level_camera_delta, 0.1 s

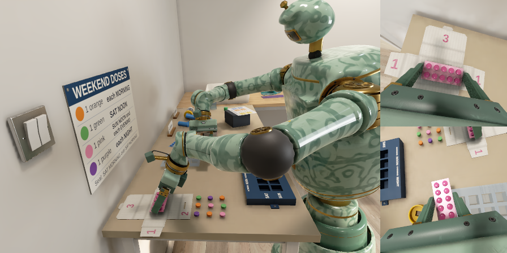R 24 413 862, -3 86 -50, -100 -1 4, 44. L -133 457 632, -49 87 5, 10 0 100, 97. Base. Camera 1283, -3 34 94, 100 8 0

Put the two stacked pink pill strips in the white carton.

R491494515500505500497 L498506491500499500497 B500500500
